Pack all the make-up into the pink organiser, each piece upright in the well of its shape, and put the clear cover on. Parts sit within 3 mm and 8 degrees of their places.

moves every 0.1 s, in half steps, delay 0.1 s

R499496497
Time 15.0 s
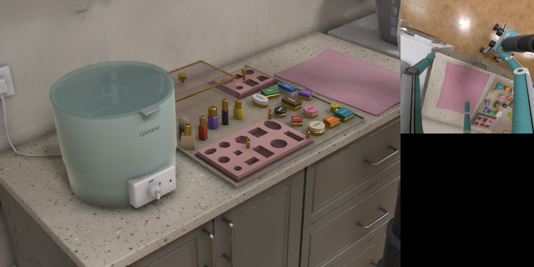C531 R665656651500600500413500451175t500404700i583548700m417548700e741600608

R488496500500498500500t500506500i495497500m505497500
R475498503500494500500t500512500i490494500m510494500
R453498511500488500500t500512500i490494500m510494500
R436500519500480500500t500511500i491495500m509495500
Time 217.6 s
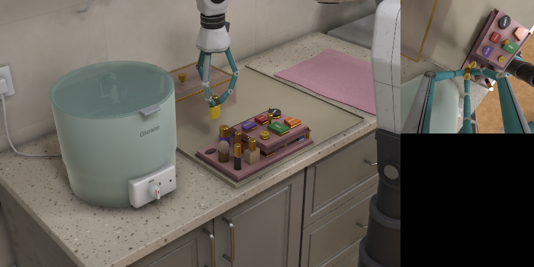C531 R500685590500600500555500417013t500486698i511507698m489506698e578623632

R482530453500524500500
R487540464500518500500
R491548473500512500500i479485490m521488491
R494554482
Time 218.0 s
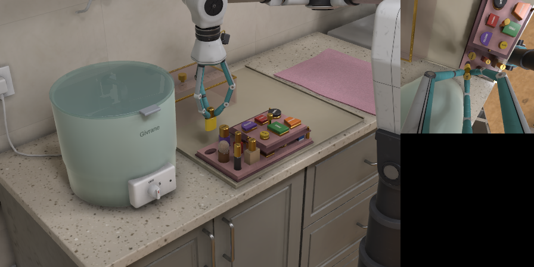C531 R497692584500600500545500411013t500486698i512506698m490506698e574627629

R497560489
R499556494
R499544497
R499528497
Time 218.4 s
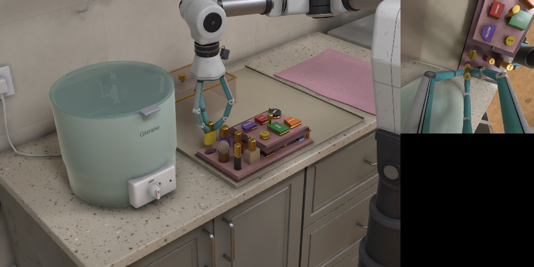C531 R497700583500600500544500410013t500486698i512506698m490506698e574631628

Ri478486490m519487491
hold
hold
hold
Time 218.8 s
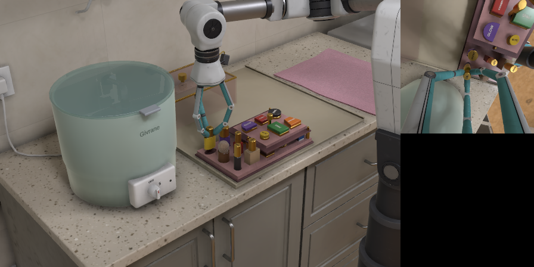C531 R497702583500600500544500410013t500486698i512506698m489506698e574632627

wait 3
R501500498
R504504498500498500500
R504508498
R502512497
R501512498500498500500
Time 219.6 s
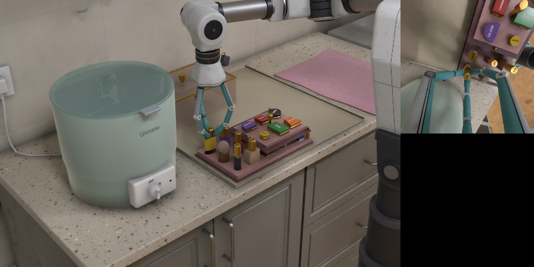C531 R497703584500600500545500411013t500486698i512506698m489506698e575633627

R501514498
R501514498
R499514497
R499512497
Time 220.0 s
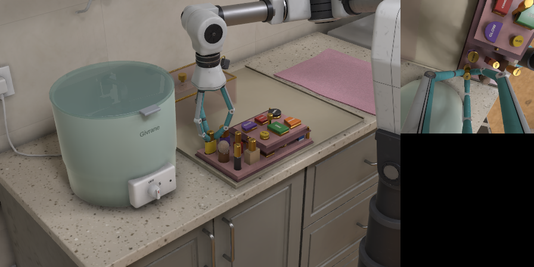C531 R497706584500600500546500411013t500486698i512506698m489506698e575634627

R500512496
R500510496
hold
hold
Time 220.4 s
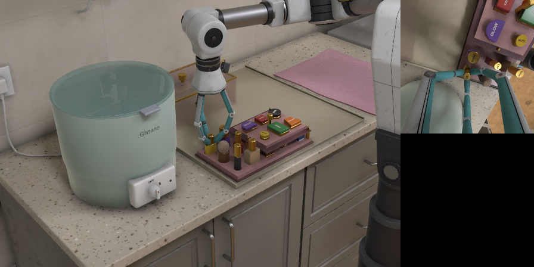C531 R497708583500600500546500411013t500486698i512506698m489506698e575635627

hold
hold
Rt500508497i489493495m510493496
R499500497t500501500i500500501m500500501
Rt500499500i501500500m499501500
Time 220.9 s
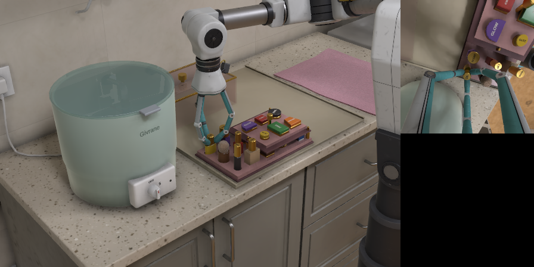C531 R497708583500600500546500411015t500485698i512507699m489506699e575635627

R501498498t500499500i501501500m499501500
Rt500498499i501501499m499501499
R501494498t500498500i502501500m498501500
R499488497t500497500i502501500m498501500
R499478497i503502500m496502500
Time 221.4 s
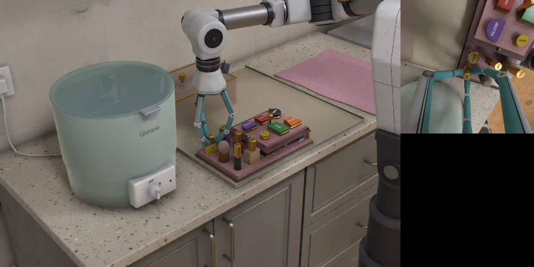C531 R497708584500600500546500411021t500482698i515508699m487507699e575635627

R499458497t500498501m496502501
R500438500t500497501i504503501m495503501
R497418517t500495501i505503501m495503501
R490406539502500501500
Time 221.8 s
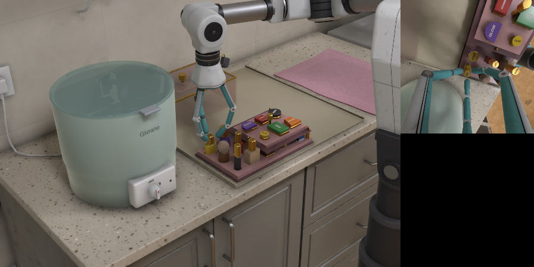C531 R497701584500600500546500411030t500479699i519511699m481510700e575631628

R481410573501500503500
R475426597501498503500m499501500
R469446615500498504500
R467462625500498504500
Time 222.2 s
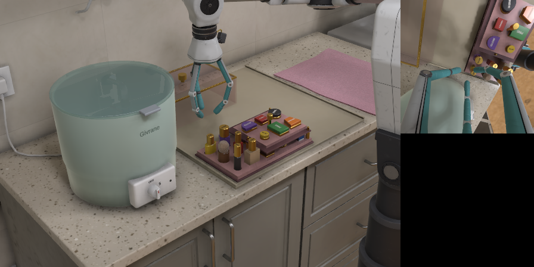C531 R494688596498600500546501411037t500476699i521512700m479512700e577624632

R466478630501498506500
R465486632501498506500
R464492633503498507500
R464496633503500507500
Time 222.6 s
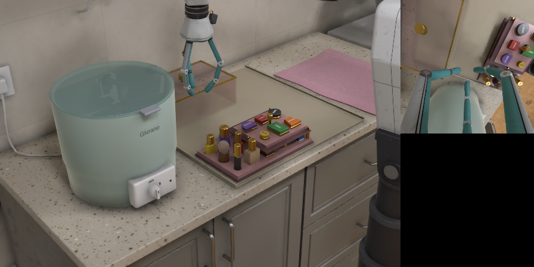C531 R488684617496600499547501412037t500476699i522512700m478512700e579620634

R464498633503500507500
R464498630503498507500
R468500619501498506500
R474504602
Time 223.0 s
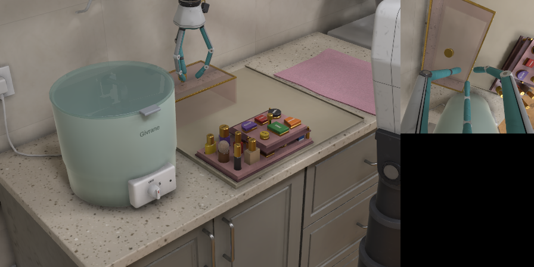C531 R482684639493600500548503412037t500476699i522512700m478512700e576617632

R482512571502500504500
R489518545
R495514520
R497508508
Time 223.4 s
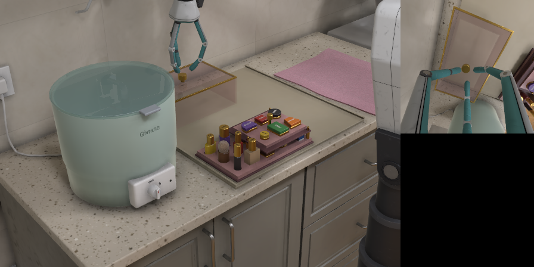C531 R479686651492600500548504412037t500476699i522512700m478512700e573617630

hold
hold
hold
R501504494
R503512495
